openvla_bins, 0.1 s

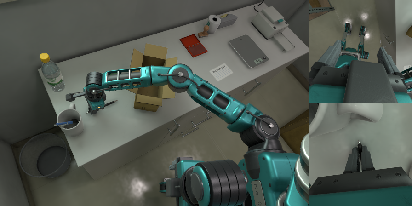R -269 29 878, -29 48 82, -50 -81 30, 11. L 52 206 471, -18 44 88, 0 -90 44, 94. Camera 851, 18 -44 -88

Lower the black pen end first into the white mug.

128 126 124 129 128 129 1 128 128 128 128 128 128 255
